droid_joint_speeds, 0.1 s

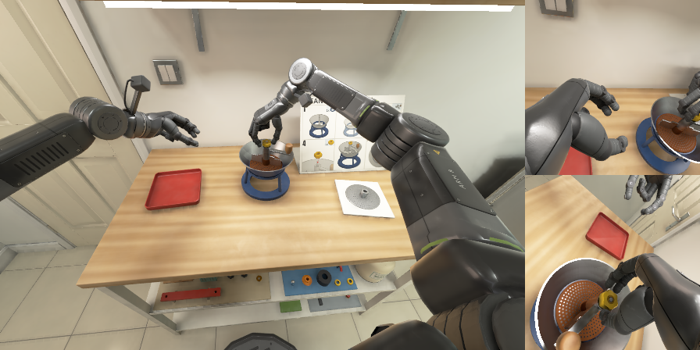R joints 92 37 -77 57 113 -80 -56, 595 -228 194, 0 -1 -100, 26 97 -1, 33, tips 13 23 124, 23 70 125, 6 70 125, -10 41 58, -22 41 52. L joints 92 29 -84 80 87 -41 62, 615 -9 243, -7 -70 -71, -100 9 0, 40, tips 15 -19 124, 24 -74 125, 7 -75 125, -10 -41 66, -21 -39 60. Torso joints 312. Base. Head -20 41. Camera 88 -28 549, 69 -26 -68, -34 -94 1

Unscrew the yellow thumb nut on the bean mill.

[0.19, 0.40, -0.38, 1.00, -0.93, 0.81, 2.38, 0.66, 0.000, 0.000, 0.000, 0.000, 0.000, 0.000, 0.000, 0.000, 0.000, 0.000, -0.006, 0.010, 0.004, -0.009, 0.014, 0.00, 0.00, 0.01, -0.02, 0.02, 0.00, -0.02, 0.58, 0.000, 0.000, 0.000, 0.000, 0.000, 0.000, 0.000, 0.000, 0.000, 0.000, 0.000, 0.000, 0.000, 0.000, 0.000, -0.003, 0.000, 0.000, 0.00, 0.00, 0.00]
